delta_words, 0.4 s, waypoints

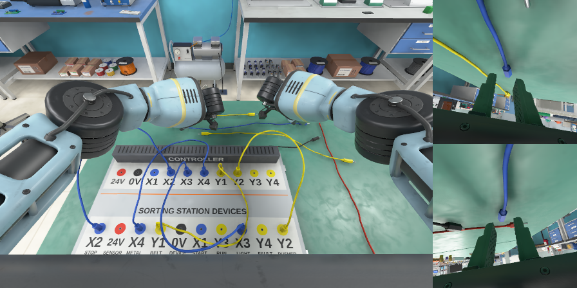R 317 475 506, 72 68 16, -22 0 98, 25. L -151 475 493, -65 68 35, -47 0 -88, 25. Base. Head 0 51. Camera 1359, 0 78 63, 100 0 0

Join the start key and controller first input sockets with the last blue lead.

R right 8 down 17 away 2 L left 7 down 19 away 4 cw 1 B500500500
